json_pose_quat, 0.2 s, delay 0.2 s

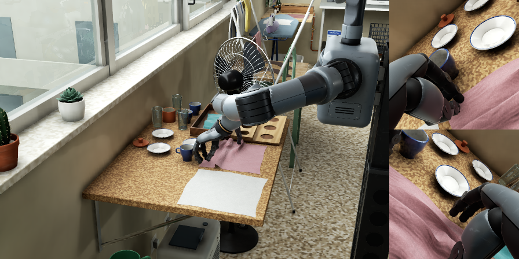R 473 -60 27, 1 3 -100, 100 7 2, 76, tips 17 -5 122, 27 86 125, 6 89 124, -16 86 121. L 500 111 26, 1 -4 -100, -100 4 -1, 2, tips 13 -45 122, 24 -55 125, 6 -71 124, -14 -68 123. Base. Camera 91 1618 794, 27 -88 -39, -96 -29 0
{"right": {"position": [0.473, -0.060, 0.027], "rotation": [0.004, -0.683, -0.730, -0.014], "gripper": 0.076, "thumb": [0.017, -0.005, 0.122], "index": [0.027, 0.086, 0.125], "middle": [0.006, 0.089, 0.124], "ring": [-0.016, 0.086, 0.121]}, "left": {"position": [0.500, 0.111, 0.026], "rotation": [0.008, 0.693, -0.721, 0.018], "gripper": 0.002, "thumb": [0.013, -0.045, 0.122], "index": [0.024, -0.055, 0.125], "middle": [0.006, -0.071, 0.124], "ring": [-0.014, -0.068, 0.123]}, "base": [0.000, 0.000, 0.000]}

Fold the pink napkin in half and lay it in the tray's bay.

{"right": {"position": [0.463, -0.060, 0.058], "rotation": [-0.004, -0.682, -0.731, -0.020], "gripper": 0.063, "thumb": [0.017, 0.006, 0.123], "index": [0.028, 0.086, 0.125], "middle": [0.006, 0.087, 0.125]}, "left": {"position": [0.486, 0.111, 0.057], "rotation": [0.001, 0.693, -0.721, 0.026], "gripper": 0.063, "thumb": [0.017, -0.007, 0.124], "index": [0.027, -0.085, 0.125], "middle": [0.006, -0.086, 0.124], "ring": [-0.016, -0.087, 0.121]}}
